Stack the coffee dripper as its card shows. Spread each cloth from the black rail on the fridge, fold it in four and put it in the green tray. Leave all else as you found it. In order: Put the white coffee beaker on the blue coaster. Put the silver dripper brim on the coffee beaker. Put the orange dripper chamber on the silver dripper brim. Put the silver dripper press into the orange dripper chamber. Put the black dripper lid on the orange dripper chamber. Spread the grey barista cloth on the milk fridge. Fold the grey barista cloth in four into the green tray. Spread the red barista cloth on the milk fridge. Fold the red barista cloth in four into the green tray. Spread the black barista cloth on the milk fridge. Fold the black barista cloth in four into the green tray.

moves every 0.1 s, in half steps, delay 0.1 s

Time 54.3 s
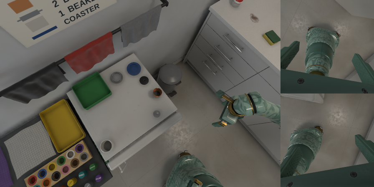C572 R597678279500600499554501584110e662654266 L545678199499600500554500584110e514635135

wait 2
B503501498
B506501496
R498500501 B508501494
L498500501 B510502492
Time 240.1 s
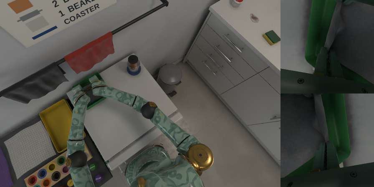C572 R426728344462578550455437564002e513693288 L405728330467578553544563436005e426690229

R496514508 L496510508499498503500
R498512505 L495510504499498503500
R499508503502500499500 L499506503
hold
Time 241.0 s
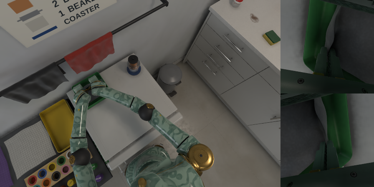C572 R425729346463577552456436563012e509690285 L404730332465578552544563436014e430689231

R497498503 L498494505
R496496506 L498494505
R494496506 L496494508
R494498506 L495496508
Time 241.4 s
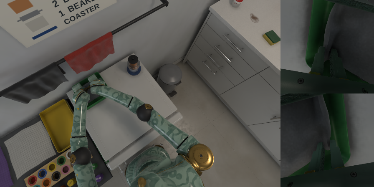C572 R424729347464578551455438564013e506686283 L403729333465578552544563436013e432687233

R496496508 L493496511
R498496505e469462469 L495496508
R501498502e476472475 L498496505
L498498501
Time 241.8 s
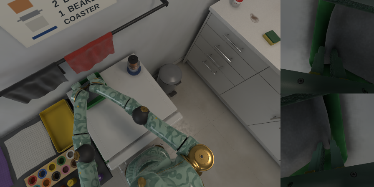C572 R423729349464578551456438564013e501680278 L402729335465578552544563436013e438683236

hold
hold
R501486497501500502500e530530536 L504488494502500499500
R505472496501500504506e549546552 L507476491502500499506
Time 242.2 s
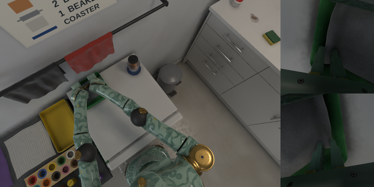C572 R422728349464578551456437564013e503682280 L402729335465578552544563436013e436684235

R513466489501498504500e554546549 L507466485504500499500
R519452482504498505507e555542546 L513454476506502500507
R531448474507498508500e566546546 L517450464510504503500
R543450467509498512507 L527452456512504504506
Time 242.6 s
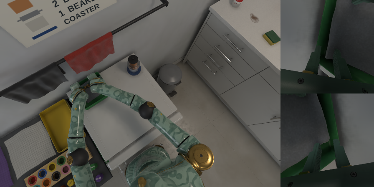C572 R426720345460575552457434562026e516692291 L404720331465575556543566438026e423689227

R553452464511496513500 L533452452515504505500
R554454461511496513505 L534454447515504505506
R552458466509496514500 L531458450515504505500
R551464471509494514500 L531462457516506503500e467512463
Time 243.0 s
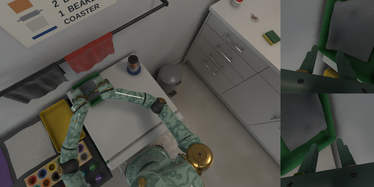C572 R437709337451566557463425555038e532702297 L411710320464567565538574445038e412695217

R549468476509492512500 L531466461516506503500e471508466
R543472482508492510504 L528472466513508502504
R536478487505494509500 L523476475511508502500
R528482490503494509500 L518478479509506501500
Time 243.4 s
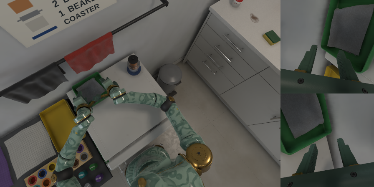C572 R448702332442557558467418548042e544706300 L418702312467557575533582452042e407697210

R519488493502496506500 L512486485506504500500
R509494497
R502498499
hold
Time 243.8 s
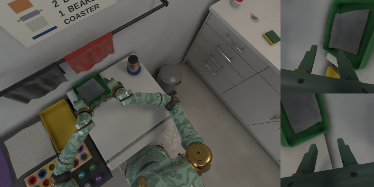C572 R451701331440555558469417546042e547706300 L419701310468555577532583454042e406698209

hold
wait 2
L501498497
hold
hold
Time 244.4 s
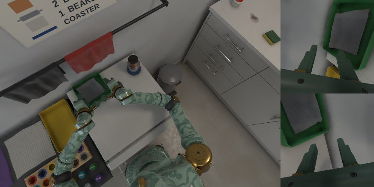C572 R450701332440555557468417546042e547706300 L420701310468555577532583454042e406698209

R503496501497500503500 L501494502501500497500
R505490502494500506500 L501490502504500492500
R508482505490500508500 L501486504505502485500
R512476509485500512500 L499484504508502480500
